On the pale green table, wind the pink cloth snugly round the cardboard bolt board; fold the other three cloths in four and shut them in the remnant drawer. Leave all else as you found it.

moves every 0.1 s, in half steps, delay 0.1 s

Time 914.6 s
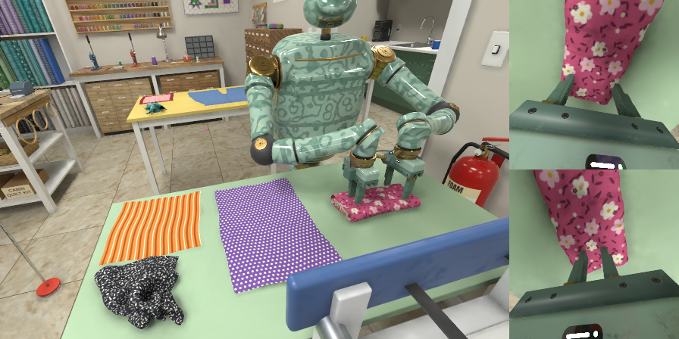C531 R577625407500600500524500403025e508586422 L614627417500600499476500597067e668582464

R481462495498500491500 L517470504491500502497
R468460493495500488500 L529468504490502503500
R457458489494500487500 L539468507488502505497
R443454485496500485500e431494508 L550466510485500504500
R435452484497498487500e426492512 L557466512485500504497
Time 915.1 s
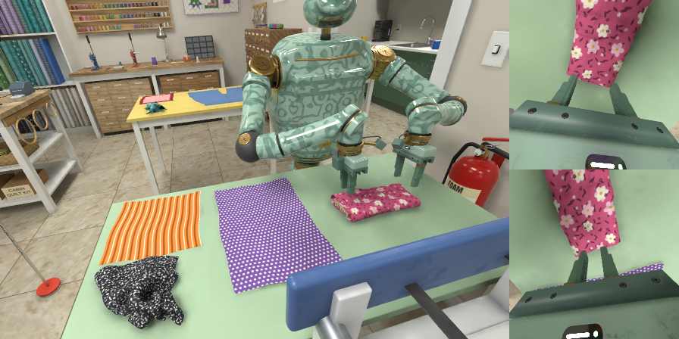C531 R569614405510599496524494403025e497582420 L621618418497599490476509597061e676578469

R453468490498498491500 L542478510490500503500
R481488495 L515492503497500500497
R499498498
L500500500500500500497
hold
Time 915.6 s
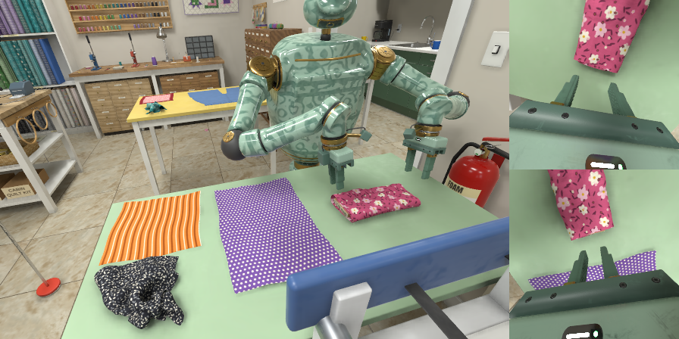C531 R561609403516599495524491403025e486581422 L628614420495599484476514596052e683576476

L498498501500500500497
hold
L500500500500500500497
hold
L500500503500500500497
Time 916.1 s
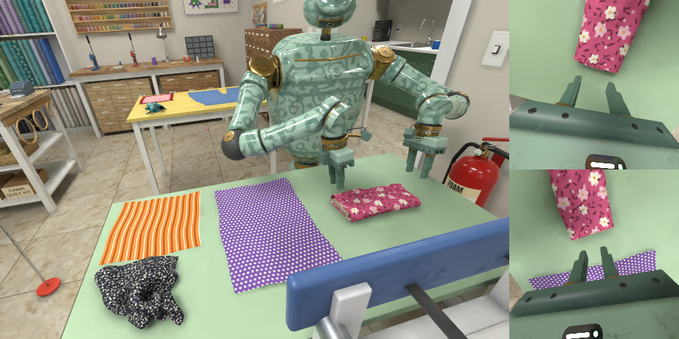C531 R561609403516599495524491403025e486581422 L628614420495599484476514596046e683576476

hold
L500498500500500500497
L500498500
L500498500500500500497
hold
